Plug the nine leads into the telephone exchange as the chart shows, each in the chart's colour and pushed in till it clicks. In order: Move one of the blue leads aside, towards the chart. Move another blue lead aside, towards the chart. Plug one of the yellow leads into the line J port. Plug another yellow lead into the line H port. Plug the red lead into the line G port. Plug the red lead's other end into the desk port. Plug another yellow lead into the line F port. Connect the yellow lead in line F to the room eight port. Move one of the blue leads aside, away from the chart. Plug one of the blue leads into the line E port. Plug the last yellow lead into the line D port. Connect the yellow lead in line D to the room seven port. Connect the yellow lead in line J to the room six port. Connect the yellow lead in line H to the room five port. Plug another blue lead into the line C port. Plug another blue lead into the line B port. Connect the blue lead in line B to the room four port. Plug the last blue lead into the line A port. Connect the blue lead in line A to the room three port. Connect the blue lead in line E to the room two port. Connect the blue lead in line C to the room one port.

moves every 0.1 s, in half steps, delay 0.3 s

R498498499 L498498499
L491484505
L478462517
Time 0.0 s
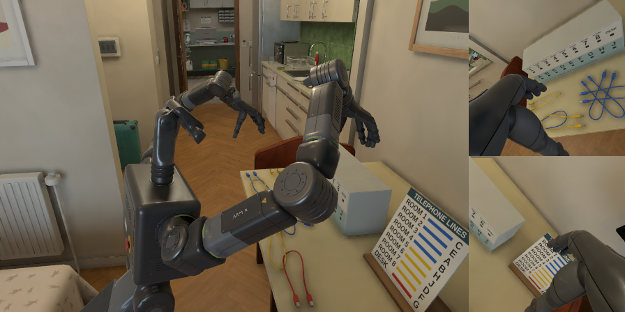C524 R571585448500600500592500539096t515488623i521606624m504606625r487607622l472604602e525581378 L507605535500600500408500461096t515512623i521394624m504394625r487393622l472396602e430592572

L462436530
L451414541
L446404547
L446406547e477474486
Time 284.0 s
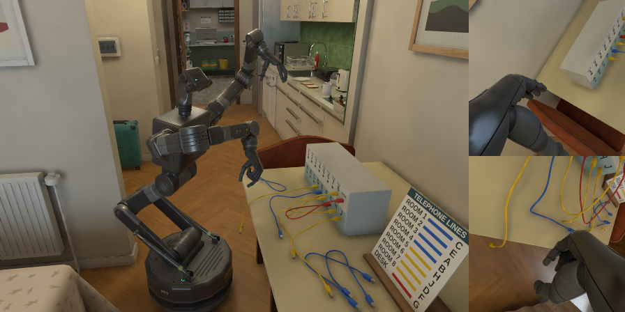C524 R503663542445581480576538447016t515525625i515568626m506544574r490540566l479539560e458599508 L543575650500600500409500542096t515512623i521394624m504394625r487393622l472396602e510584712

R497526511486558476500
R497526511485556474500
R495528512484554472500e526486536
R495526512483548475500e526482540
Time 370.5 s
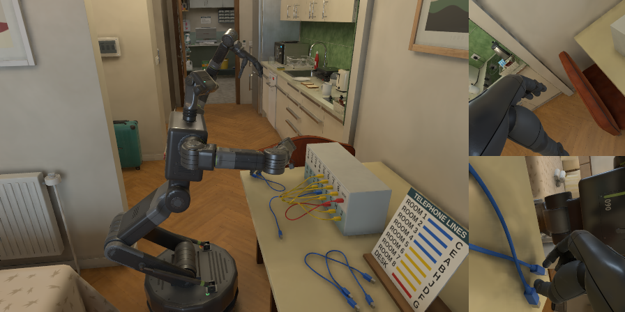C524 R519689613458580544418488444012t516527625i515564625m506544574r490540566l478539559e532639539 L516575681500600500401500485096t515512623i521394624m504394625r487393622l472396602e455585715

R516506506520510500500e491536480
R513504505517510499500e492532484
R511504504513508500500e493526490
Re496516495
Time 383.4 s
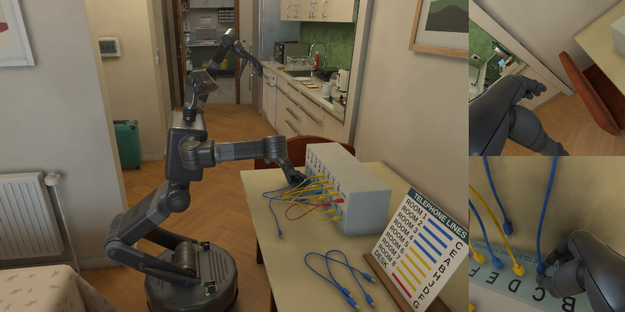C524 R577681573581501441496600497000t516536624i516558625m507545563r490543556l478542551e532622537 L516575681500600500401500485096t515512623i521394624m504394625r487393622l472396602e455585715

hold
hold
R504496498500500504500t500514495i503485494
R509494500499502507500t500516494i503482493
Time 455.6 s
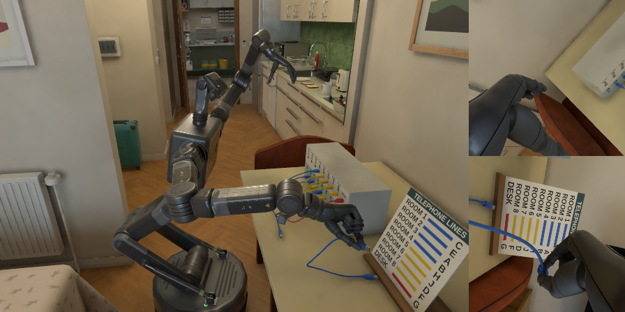C524 R572637411559555440572499570000t514537624i516558625m507545562r490542556l478541551e455624442 L552575638500600500401500516096t515512623i521394624m504394625r487393622l472396602e505585689

R492372502463464476500e533466513
R483374512463468476500
R468380525465472475500
R447394546471476482500
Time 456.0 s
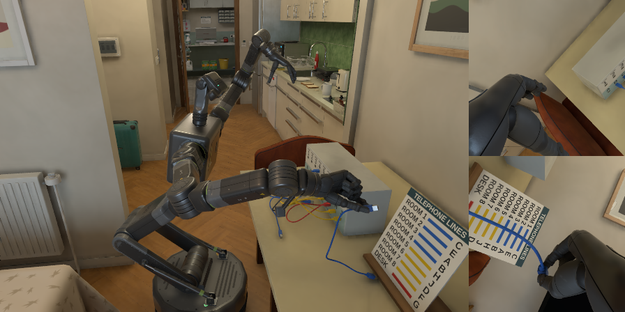C524 R571608411583530453548506588000t514537624i516558625m507545562r490542556l478541551e458620443 L552575638500600500401500516096t515512623i521394624m504394625r487393622l472396602e505585689

R429414560474480489500
R416442572478482496500
R415466577483484499500
R435486560487490500500
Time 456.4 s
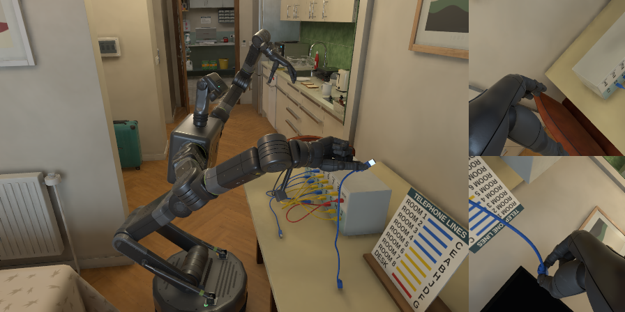C524 R566583417595506468530522593000t514537624i516558625m507545562r490542556l478541551e461614444 L552575638500600500401500516096t515512623i521394624m504394625r487393622l472396602e505585689

R456496541492494500500
R479500521498496501500
R494500508
hold
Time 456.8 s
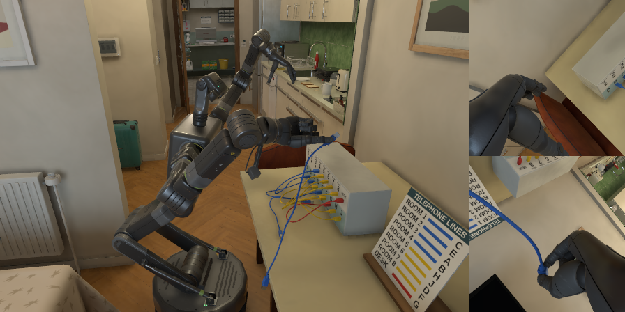C524 R549574432598499478521535592000t514537624i516558625m507545562r490542556l478541551e450617442 L552575638500600500401500516096t515512623i521394624m504394625r487393622l472396602e505585689

Rt506528487r500501500
hold
hold
hold
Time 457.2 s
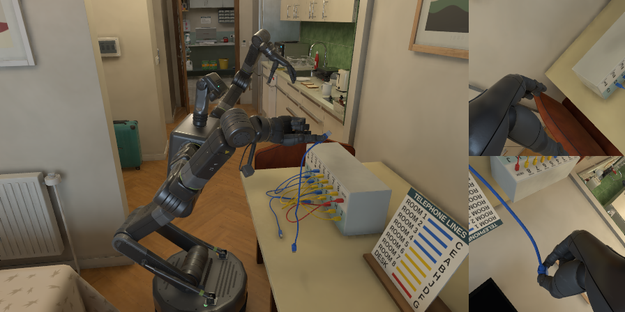C524 R546574434598499480519536592000t514537624i516558625m507545562r490542556l478541551e448619442 L552575638500600500401500516096t515512623i521394624m504394625r487393622l472396602e505585689

B500501500
B498506500
B496515500
B493526500
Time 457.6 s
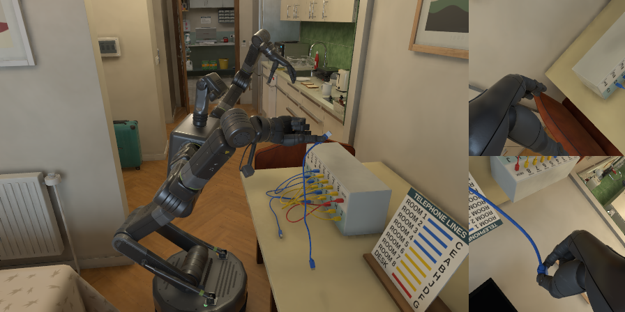C524 R546574434598500480519535592000t516537624i516558625m507545562r490543556l478541551e448619442 L552575638500600500401500516096t515512623i521394624m504394625r487393622l472396602e505585689

B491536500
B488545500
B486552499
B484558499
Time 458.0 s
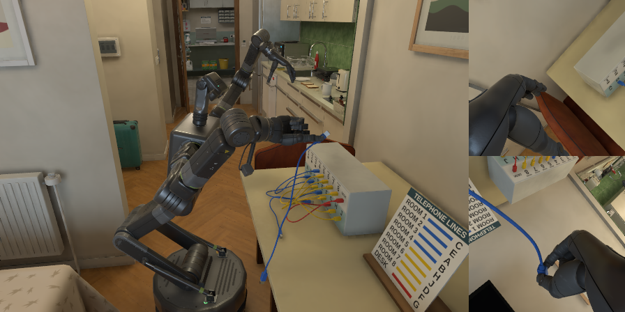C524 R546575439598500480519535592000t516537624i516558625m507545562r490543556l478541551e448618448 L552575643500600501401500516096t515512623i521394624m504394625r487393622l472396602e504585696

B484562499
B483564500
B483565500
B483565500
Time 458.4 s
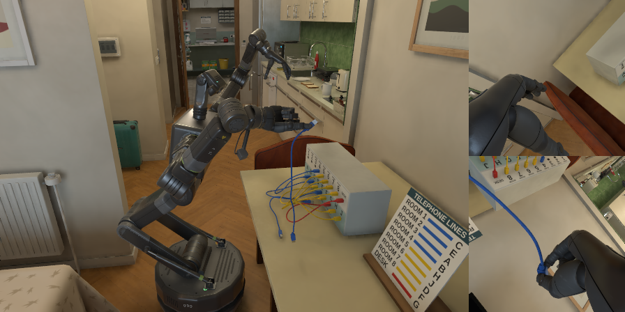C524 R543574462598500480519535592000t516537624i516558625m507545562r490543556l478541551e445618471 L549575667500600500401500516096t515512623i521394624m504394625r487393622l472396602e502585718

B484561499
B484558499
B486552500
B488544500
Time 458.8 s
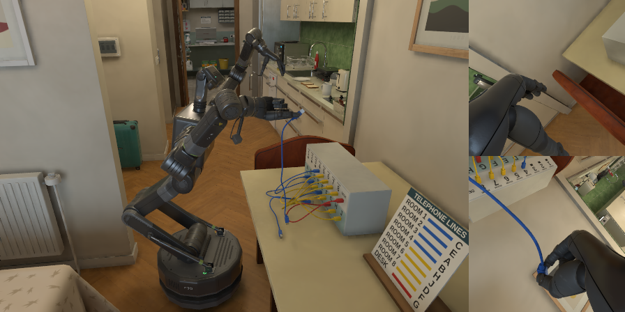C524 R541574492598500480519536592000t516537624i516558625m507545562r490543556l478541551e443619499 L547575696500600500401500516096t515512623i521394624m504394625r487393622l472396602e500585746

B491536500
Rt503528487 B493527500
B495517500
B498507500
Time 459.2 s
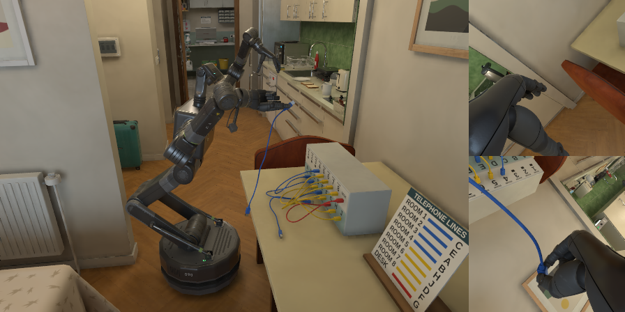C524 R538574516598499480519536591000t516537624i516558625m507545562r490543556l478541551e440619523 L544575720500600500401500517096t515512623i521394624m504394625r487393622l472396602e497585770

hold
hold
hold
hold
